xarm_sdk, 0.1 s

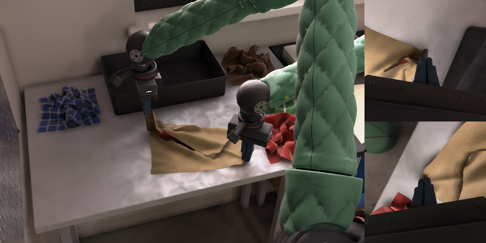R 538 258 17, 0 0 -100, 50 86 0, 2. L 685 530 86, 0 0 -100, 99 17 0, 1. Camera -356 519 943, 75 -7 -66, -9 -100 0
right.set_servo_cartesian([538.2, 258.2, 17.4, 180.0, 0.2, 149.8])
right.set_gripper_position(14)
left.set_servo_cartesian([685.0, 530.0, 85.5, 179.8, 0.0, 99.6])
left.set_gripper_position(11)

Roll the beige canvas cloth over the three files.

right.set_servo_cartesian([538.2, 258.3, 17.3, 180.0, 0.2, 149.8])
right.set_gripper_position(4)
left.set_servo_cartesian([698.1, 518.9, 87.3, 179.9, 0.0, 96.6])
left.set_gripper_position(0)
